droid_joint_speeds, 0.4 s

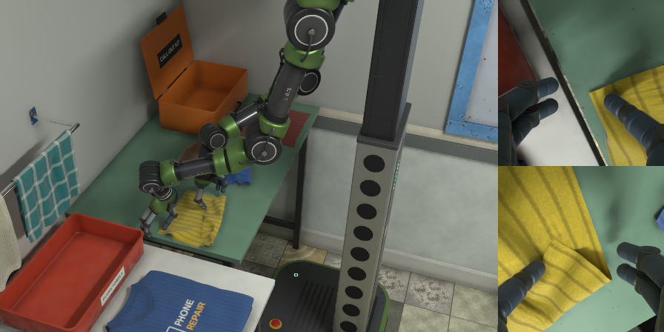R joints -50 18 56 13 -50 151, 390 149 29, -7 -23 -97, -30 -92 24, 70, tips 0 -44 145, 12 43 147, -12 43 146. L joints 22 10 65 21 -93 33, 495 351 25, 23 14 -96, -49 -84 -24, 45, tips 0 32 146, 12 -30 147, -12 -30 147. Torso joints 799. Base. Camera -278 1647 1401, 27 -75 -60, -94 -34 1

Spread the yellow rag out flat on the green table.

[-0.04, -0.14, 0.20, -0.03, -0.05, 0.06, 0.45, 0.000, 0.003, 0.000, 0.000, 0.000, 0.000, 0.000, 0.000, 0.000, 0.00, 0.00, 0.00, 0.00, 0.00, 0.00, 0.60, 0.000, 0.000, 0.000, 0.000, 0.000, 0.000, 0.000, 0.000, 0.000, 0.000, 0.000, 0.000, 0.000]
